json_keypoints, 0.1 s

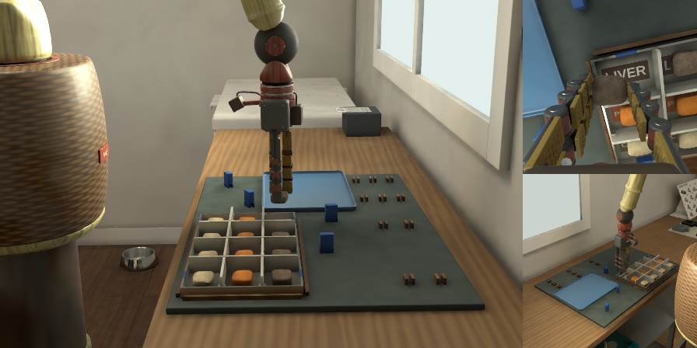R 551 -18 91, 0 0 -100, -13 -99 0, 39. Camera 583 -1283 487, -5 96 -28, 100 5 -2
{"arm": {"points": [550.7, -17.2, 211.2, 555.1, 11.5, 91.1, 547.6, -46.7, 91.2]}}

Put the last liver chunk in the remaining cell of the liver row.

{"arm": {"points": [552.4, -36.3, 206.6, 552.4, -8.4, 86.6, 553.5, -64.9, 86.7]}}
